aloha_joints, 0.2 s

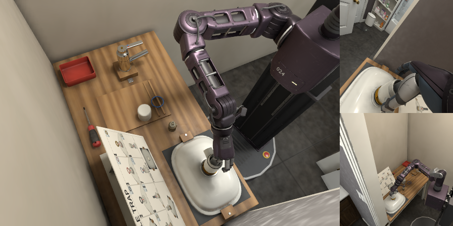R joints 98 28 -105 108 80 -42 22, 466 53 212, 1 0 -100, 44 90 1, 75, tips 13 -4 105, 20 83 105, 5 84 105, -8 34 56, -18 32 50. Torso joints 700. Camera 791 102 1021, -32 -31 -90, -77 63 6
[1.710, 0.492, -1.824, 1.883, 1.393, -0.736, 0.382, 0.93, 0.013, -0.004, 0.105, 0.020, 0.083, 0.105, 0.005, 0.084, 0.105, -0.008, 0.034, 0.056, -0.018, 0.032, 0.050, 0.700]

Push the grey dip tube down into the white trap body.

[1.690, 0.492, -1.834, 1.879, 1.373, -0.727, 0.385, 0.93, 0.013, -0.005, 0.104, 0.020, 0.083, 0.105, 0.005, 0.084, 0.105, -0.008, 0.034, 0.055, -0.017, 0.032, 0.049, 0.699]
